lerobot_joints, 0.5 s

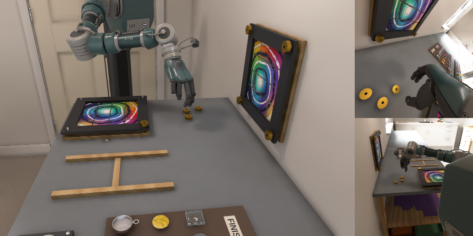R joints 65 39 -62 85 39 -77 56, 679 -191 83, 1 0 -100, 96 -26 0, 46, tips 14 16 125, 24 77 125, 6 77 125, -10 40 66, -21 39 59. Torso joints 661. Base. Camera 1305 -777 452, -66 59 -46, 66 75 2
{"j1.pos": 65.3, "j2.pos": 38.9, "j3.pos": -62.2, "j4.pos": 85.1, "j5.pos": 39.2, "j6.pos": -77.5, "j7.pos": 56.0, "grip.pos": 48, "thumb_x.pos": 14.4, "thumb_y.pos": 16.5, "thumb_z.pos": 124.5, "index_x.pos": 23.5, "index_y.pos": 77.3, "index_z.pos": 125.1, "middle_x.pos": 6.4, "middle_y.pos": 77.1, "middle_z.pos": 125.4, "ring_x.pos": -10.1, "ring_y.pos": 40.1, "ring_z.pos": 66.0, "little_x.pos": -21.3, "little_y.pos": 39.1, "little_z.pos": 59.3, "t1.pos": 660.7, "forward.pos": 0.0, "left.pos": 0.0, "turn_left.pos": 0.0}

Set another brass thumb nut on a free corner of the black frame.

{"j1.pos": 64.2, "j2.pos": 37.8, "j3.pos": -62.6, "j4.pos": 84.2, "j5.pos": 41.8, "j6.pos": -70.9, "j7.pos": 46.9, "grip.pos": 47, "thumb_x.pos": 14.5, "thumb_y.pos": 16.2, "thumb_z.pos": 124.5, "index_x.pos": 23.5, "index_y.pos": 77.3, "index_z.pos": 125.1, "middle_x.pos": 6.4, "middle_y.pos": 77.2, "middle_z.pos": 125.4, "ring_x.pos": -10.2, "ring_y.pos": 40.4, "ring_z.pos": 65.6, "little_x.pos": -21.0, "little_y.pos": 39.1, "little_z.pos": 59.3, "t1.pos": 660.7, "forward.pos": 0.0, "left.pos": 0.1, "turn_left.pos": 0.0}
